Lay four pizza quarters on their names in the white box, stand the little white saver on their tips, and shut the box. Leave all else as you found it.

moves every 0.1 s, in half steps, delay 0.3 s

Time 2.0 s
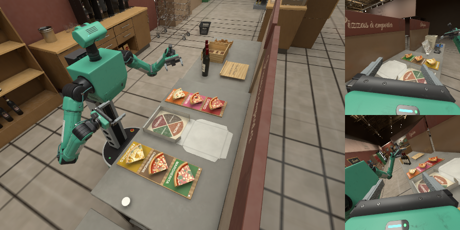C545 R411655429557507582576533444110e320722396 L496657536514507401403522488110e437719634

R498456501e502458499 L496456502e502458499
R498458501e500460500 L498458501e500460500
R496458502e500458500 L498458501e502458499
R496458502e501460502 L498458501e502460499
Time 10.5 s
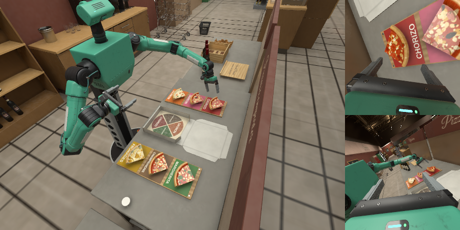C545 R433628425557507582576533444110e341693393 L574716531522590463450543576110e497656618

hold
hold
hold
L496496500
hold
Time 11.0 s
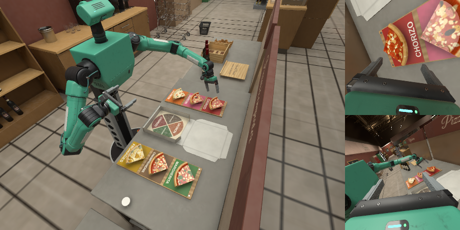C545 R433628425557507582576533444110e341693393 L574716532523591465451542577110e498656618

hold
R498500501 L498498501500500500485
R506504504497500499500 L501506502
R519510506492500497493 L504514503500500500472
R543522510485498496500 L506520504
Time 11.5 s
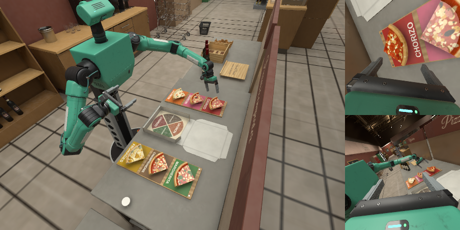C545 R433628425557507582576533444110e341693393 L574716531523591465451542577110e497656618

R565536514478498496484 L506524504498500501479
R583554518468498494500 L509526504
R592570518459498494492 L509524504499500498485
R591588512452498493500 L506520504
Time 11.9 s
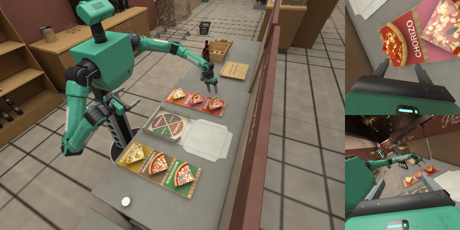C545 R440632427557512582577527442094e344692392 L575719532522591465451542577064e498657617

R582602503449498492491e552494492 L504518503
R566614489445496494500e536498495
R552622474444496495492e520494495
R535626458442494496500e500490491 L496498502
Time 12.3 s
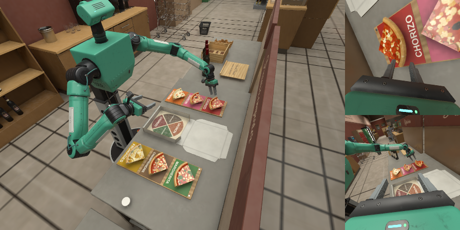C545 R459648430556534576579505439077e356689387 L577725533523590464452543576039e497659615

R521622444442494496493e488490490
R505618430443492498500e475488490
R490614422445490498493
R478606417448490499500
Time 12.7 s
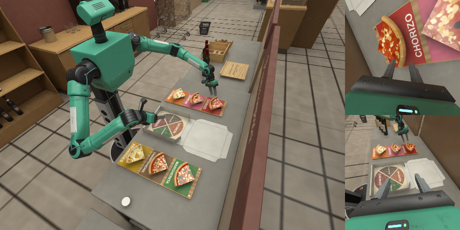C545 R470675424555560559582478447062e360688386 L577726533523590464452543576039e497659615

R467598412452488502494
R458590407454488503500
R450584406455486505494
R440578407458486506500e447470489
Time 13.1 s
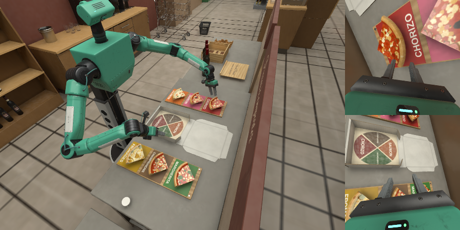C545 R468696409552576539584461463055e352685383 L577726533523590464452543576039e497659615

R436568409462486506497
R440556421467486505500
R450544436474488506500
R467530456482494505500
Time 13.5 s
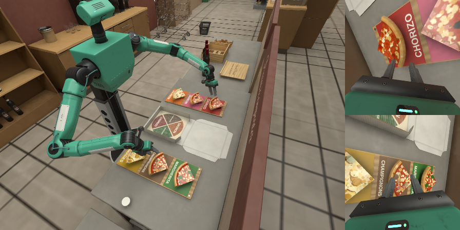C545 R457717387546587515589455489040e340678380 L577726533523590464452543576039e497659615

R480518474487496502500
R490506489
R495500498
hold
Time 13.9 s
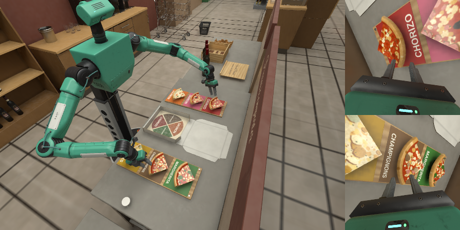C545 R448725374543590503590457503040e331671378 L577726533523590464452543576039e497660615

R498498501
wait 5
R496496502
hold
hold
hold
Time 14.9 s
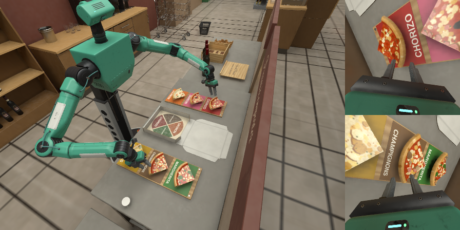C545 R447726373542591502590458504040e330670378 L577726533523590464452543576039e497660615

R504508500
R510518497501500502497
R516530496
R519538497501498502497
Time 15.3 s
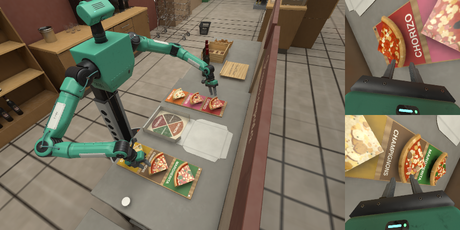C545 R447726373542591502590458505040e330670378 L577726533523590464452543576039e497660615

R517534498
R511524499
R504512500
hold
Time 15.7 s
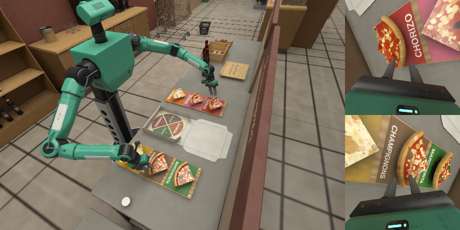C545 R451733373541591503591459505034e335675379 L577726533523590464452543576039e497660615

hold
R496498502500500500497
hold
R498498501500500500497
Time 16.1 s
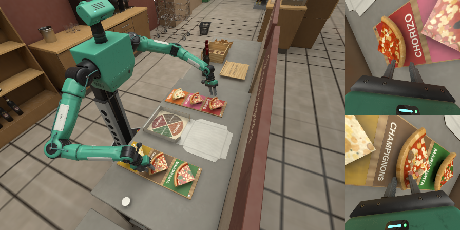C545 R452736372541591503591459505034e337677380 L577726533523590464452543576039e497660615

hold
R498498501499500498497
hold
R498498501500500500497
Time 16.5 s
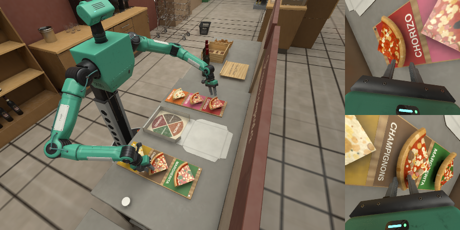C545 R452736372541591503591459505028e337677380 L577726533523590464452543576039e497660615

hold
R498498501500500500497
hold
R498498501500500500497
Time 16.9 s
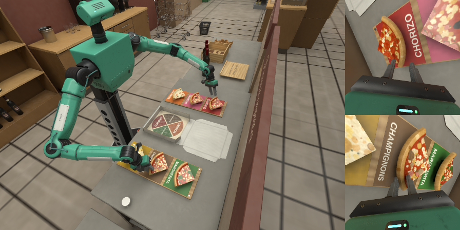C545 R452736372541591503591459505022e336677380 L577726533523590464452543576039e497660615

hold
hold
R498490501500500500497e504506503
R498482501
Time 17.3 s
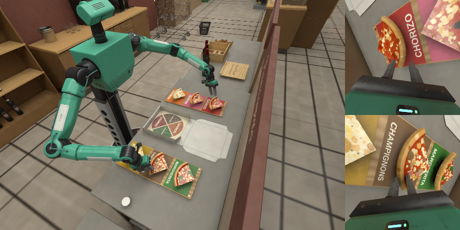C545 R452736372541591503591459505020e336677380 L577726533523590464452543576039e497660615

R498468501
R498458501500500500497
R498464501
R498474501500500500497
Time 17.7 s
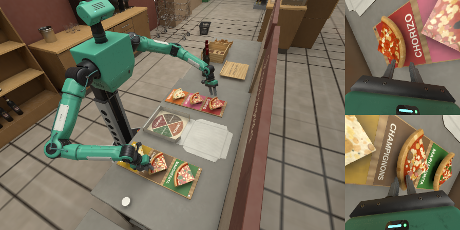C545 R452733372541591503591459505019e336677380 L577726533523590464452543576039e497660615

R498486501
hold
R498498501501500497497
hold
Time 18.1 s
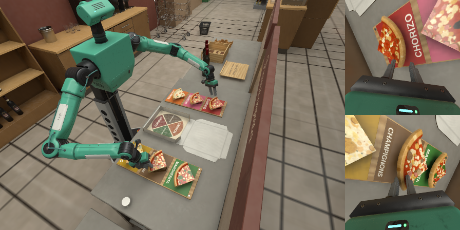C545 R452727372541591503591459505019e336674378 L577726533523590464452543576039e497660615

hold
R499498503500500500497
hold
R499496503500502500500
